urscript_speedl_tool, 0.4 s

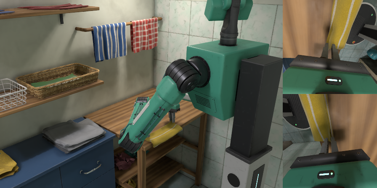R 204 862 1630, 10 99 -10, -72 14 68, 10. L 30 865 1449, 11 99 -10, 72 -14 -68, 11. Base. Camera 894, 0 38 92, 100 0 0

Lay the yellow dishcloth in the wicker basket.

speedl(in_tool([0.000, 0.019, -0.013, 0.05, 0.01, 0.00]), a=5) # right
rq_move(199) # right
speedl(in_tool([-0.001, -0.020, -0.015, -0.05, 0.00, 0.00]), a=5) # left
rq_move(202) # left
set_base([0.000, 0.000, 0.000])
